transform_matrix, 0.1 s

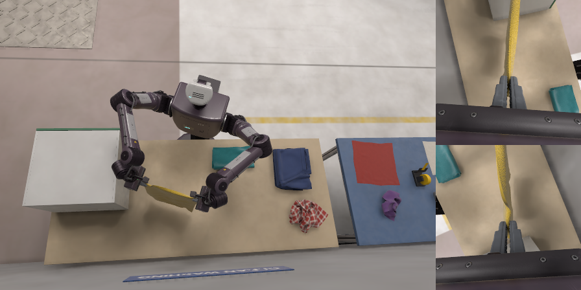R 535 -128 1371, 0 33 -94, 100 0 0, 4. L 534 130 1371, 0 -44 -90, -100 0 0, 4. Base. Camera 717 151 2686, -34 0 -94, -27 96 10
right matrix: 0.002 1.000 0.002 0.535 0.944 -0.002 0.330 -0.128 0.330 0.002 -0.944 1.371; gripper: 0.004
left matrix: 0.004 -1.000 0.000 0.534 -0.896 -0.004 -0.444 0.130 0.444 0.002 -0.896 1.371; gripper: 0.004
base: 0.000 0.000 0.000

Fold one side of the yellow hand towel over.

right matrix: 0.001 1.000 0.002 0.535 0.945 -0.001 0.328 -0.129 0.328 0.001 -0.945 1.371; gripper: 0.000
left matrix: 0.002 -1.000 -0.001 0.534 -0.897 -0.001 -0.441 0.130 0.441 0.002 -0.897 1.371; gripper: 0.002
